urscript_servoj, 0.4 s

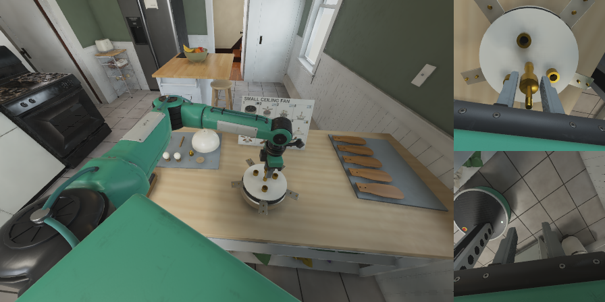R joints 92 122 -79 130 -83 100 10, 241 -564 301, 0 0 -100, -2 -100 0, 38. L joints 83 31 -91 105 83 -87 -167, 540 84 173, 0 0 -100, -88 -48 0, 34. Torso joints 745. Base. Head 30 45. Camera 124 39 678, 61 35 -71, 50 -87 0
servoj([1.6072, 2.1284, -1.3805, 2.2773, -1.4436, 1.7444, 0.1772]) # right
rq_move(167) # right
servoj([1.4560, 0.5357, -1.5911, 1.8385, 1.4523, -1.5212, -2.9079]) # left
rq_move(177) # left
set_torso([0.745])
set_base([0.000, 0.000, 0.0000])
set_head([0.5224, 0.7859])

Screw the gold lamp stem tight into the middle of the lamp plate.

servoj([1.6074, 2.1288, -1.3805, 2.2782, -1.4436, 1.7444, 0.1777]) # right
servoj([1.4464, 0.5380, -1.5789, 1.8392, 1.4447, -1.5243, -2.5811]) # left
set_base([0.000, 0.000, -0.0001])
